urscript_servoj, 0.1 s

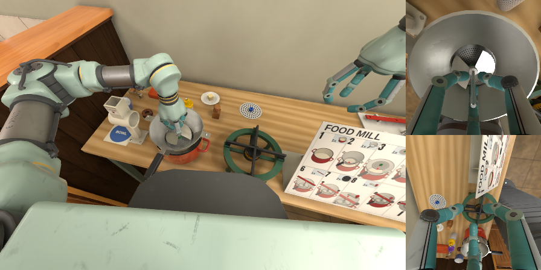R joints 130 62 -106 114 -109 124 44, 390 -328 346, 0 0 -100, -82 57 0, 43, tips 0 -30 147, 25 14 147, -26 15 147. L joints 84 35 -88 118 -131 111 11, 422 129 137, 0 0 -100, 82 -58 0, 20, tips 0 18 146, 16 -9 146, -16 -9 147. Torso joints 416. Base. Head 4 57. Camera 96 4 598, 54 4 -84, 7 -100 0
servoj([2.2746, 1.0795, -1.8521, 1.9984, -1.8971, 2.1726, 0.7638]) # right
rq_move(178) # right
set_thumb([0.000, -0.030, 0.147]) # right
set_index([0.025, 0.014, 0.147]) # right
set_middle([-0.026, 0.015, 0.147]) # right
servoj([1.4716, 0.6150, -1.5275, 2.0669, -2.2811, 1.9413, 0.2004]) # left
rq_move(219) # left
set_thumb([0.000, 0.018, 0.146]) # left
set_index([0.016, -0.009, 0.146]) # left
set_middle([-0.016, -0.009, 0.147]) # left
set_torso([0.416])
set_base([0.000, 0.000, 0.0000])
set_head([0.0666, 0.9910])

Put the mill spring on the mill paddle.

servoj([2.2749, 1.0800, -1.8519, 1.9992, -1.8970, 2.1729, 0.7643]) # right
set_thumb([0.000, -0.029, 0.147]) # right
servoj([1.5564, 0.6411, -1.4931, 2.0844, -2.2099, 1.9978, 0.1649]) # left
set_index([0.015, -0.008, 0.146]) # left
set_base([0.000, 0.000, -0.0002])
